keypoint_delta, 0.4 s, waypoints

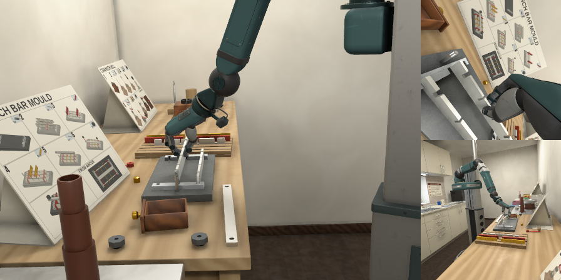R -91 332 1111, -2 93 37, -100 -3 0, 1, tips 15 39 124, 20 54 125, 4 54 125. Base. Camera 412, -1 26 97, 100 5 0

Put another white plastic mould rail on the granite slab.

R500502500495500500504500500t499512496i500492497m501493496 B500500500
